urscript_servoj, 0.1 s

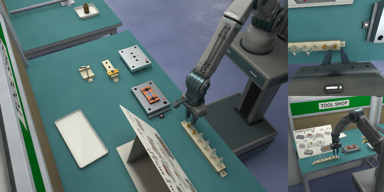R joints -24 47 -2 94 3 39 15, 566 217 66, -1 0 -100, 10 -99 0, 28. Torso joints 557. Base. Camera 1004 726 943, -26 -61 -75, -91 41 -1
servoj([-0.4263, 0.8184, -0.0361, 1.6481, 0.0529, 0.6810, 0.2588])
rq_move(191)
set_torso([0.557])
set_base([0.000, 0.000, 0.0000])

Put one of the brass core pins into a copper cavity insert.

servoj([-0.4398, 0.8263, -0.0486, 1.6336, 0.0602, 0.6794, 0.2952])
